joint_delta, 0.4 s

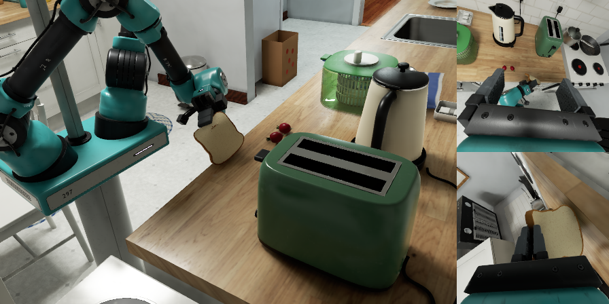R joints -53 57 117 -75 99 -85, 489 99 92, 60 -79 -15, 23 35 -91, 7. L joints -40 -22 133 -64 42 -110, 387 205 436, 84 -11 -53, -4 -99 13, 94. Camera 1140 -538 596, -57 62 -55, 76 65 -6

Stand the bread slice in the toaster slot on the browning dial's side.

R520444423635471631501
